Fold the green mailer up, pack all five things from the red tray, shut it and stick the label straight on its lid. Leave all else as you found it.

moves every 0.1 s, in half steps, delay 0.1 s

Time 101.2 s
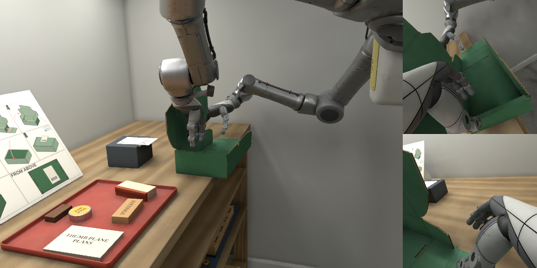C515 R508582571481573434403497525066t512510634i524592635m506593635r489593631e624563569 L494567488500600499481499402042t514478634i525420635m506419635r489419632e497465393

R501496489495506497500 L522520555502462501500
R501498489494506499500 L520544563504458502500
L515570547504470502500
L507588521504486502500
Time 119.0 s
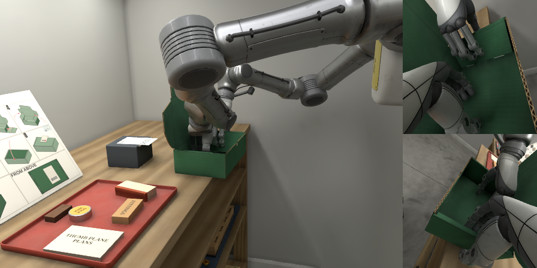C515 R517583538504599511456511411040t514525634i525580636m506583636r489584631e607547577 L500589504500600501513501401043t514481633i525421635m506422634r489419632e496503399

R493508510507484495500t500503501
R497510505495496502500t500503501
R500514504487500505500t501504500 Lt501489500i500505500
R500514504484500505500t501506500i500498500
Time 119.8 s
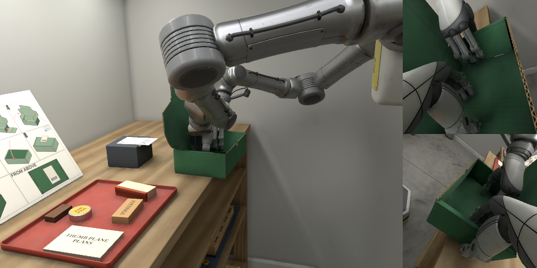C515 R516586539502600506464507407032t516534635i525582636m506583636r489584631e604546577 L499589504500600500513500401042t514480633i525421635m507422634r489419632e496503399

R497502501496500500500t501504500 Lt501491499
R497502501495500502500t501504500 Lt501491499
Rt501504500 Lt501490499
R500500500496500503500t500502500
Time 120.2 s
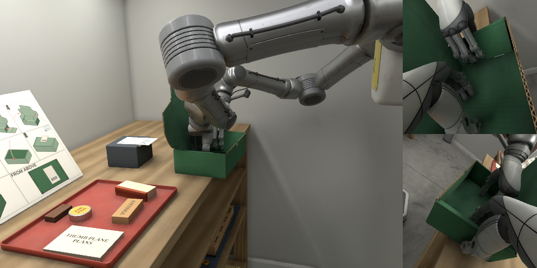C515 R516586539501600503464503407027t517539635i525582636m506583636r489584631e605546577 L500589504500600501513500401043t514481633i525421635m506422634r489419632e496503399

R498500499495500502500t501511496i499491498m500496499r500498500
R498502499495500502500t502524489i499483496m500492498r500496499
Rt504533483i498478494m500489497r500495499
R499500497496500500500t504532484m500492498r500495499
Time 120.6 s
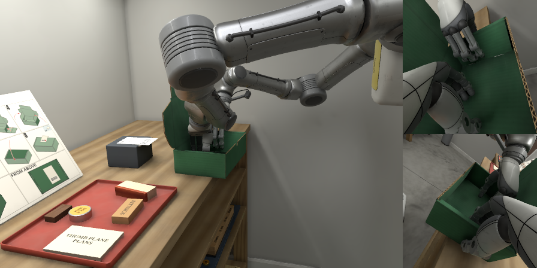C515 R516586539500600500464500407021t517541634i525578635m506579635r489581631e606547577 L500589504500600500513500401043t514481633i525421635m506422634r489419632e496503399

Rt503531484
Rt503531485r500497500
Rt503530485r500497500
Rt503530485i499483496
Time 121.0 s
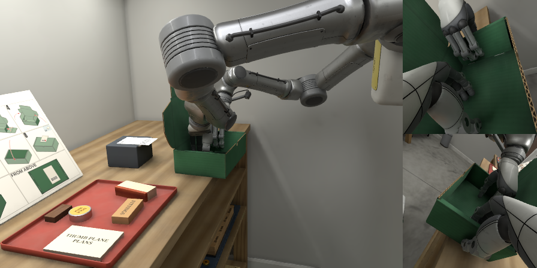C515 R516586539500600498464498407018t517542633i524576635m506577634r489577630e607547577 L500589504500600500513500401043t513481633i525421634m506422634r489419632e496503399

R497498496t503531484r500497500
Rt503530485i499485496
R498498495t503530485r500497500
R498498495t502529485
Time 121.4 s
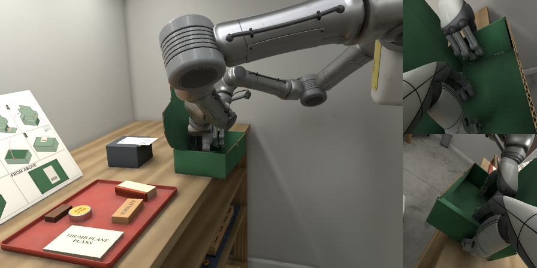C515 R516586539500600498464498407015t517543633i525574635m506576634r489575631e607547577 L500589504500600500513500401043t513481633i525421634m506422634r489419632e496503399

Rt502529485r500497500
Rt502529485
R498498495t502529485r500496499
Rt502529485
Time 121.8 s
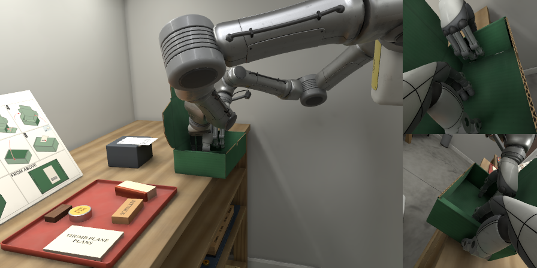C515 R516586539500600498464498407015t517543633i525574635m506575634r489574631e607547577 L500589504500600500513500401043t513481633i525421634m506422634r489419632e496503399

R498498495t502529486
Rt502529486
R498498495t502528486i499487497
Rt501528486
